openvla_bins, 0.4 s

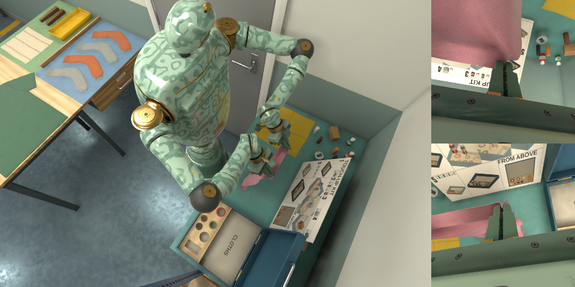R 231 131 1031, 51 62 60, -54 77 -34, 3. L 320 10 1081, 52 62 58, 54 -77 33, 3. Base. Camera 1288, -6 -44 -90

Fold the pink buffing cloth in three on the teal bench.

142 142 138 128 128 128 12 142 142 138 128 128 128 12 128 128 128
